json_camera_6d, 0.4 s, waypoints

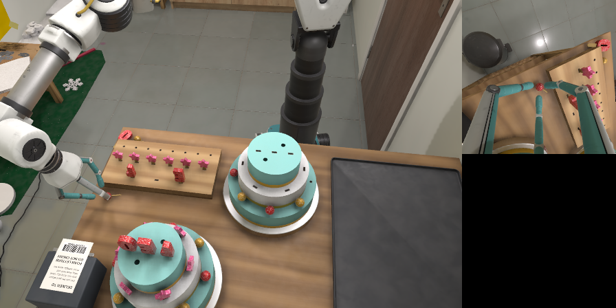R -352 101 918, 17 42 89, 86 -51 8, 28, tips 0 -21 199, 17 10 199, -18 10 199. Base. Camera 1638, -4 -61 -79
{"arm": {"position": [-0.352, 0.101, 0.918], "rotation": [-0.484, -0.753, 0.445, 0.858, -0.507, 0.076], "gripper": 0.028, "thumb": [0.000, -0.021, 0.199], "index": [0.017, 0.010, 0.199], "middle": [-0.018, 0.010, 0.199]}, "base": [0.000, 0.000, 0.000]}

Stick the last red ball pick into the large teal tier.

{"arm": {"position": [-0.343, 0.113, 0.940], "rotation": [-0.485, -0.753, 0.445, 0.858, -0.508, 0.076], "gripper": 0.028, "thumb": [0.000, -0.021, 0.199], "index": [0.017, 0.010, 0.199], "middle": [-0.018, 0.010, 0.199]}, "base": [0.000, 0.000, 0.000]}
